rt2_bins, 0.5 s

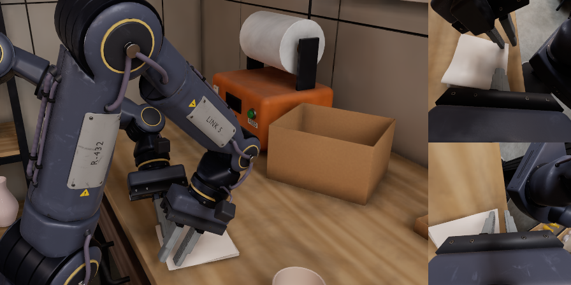R 224 -311 903, -31 39 -87, -55 67 50, 20. L 295 -269 898, -53 -43 -74, -63 78 0, 0. Camera -334 -585 1383, 87 30 -40, 33 -94 0

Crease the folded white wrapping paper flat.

0 128 128 128 128 128 128 204 146 142 128 128 128 128 255
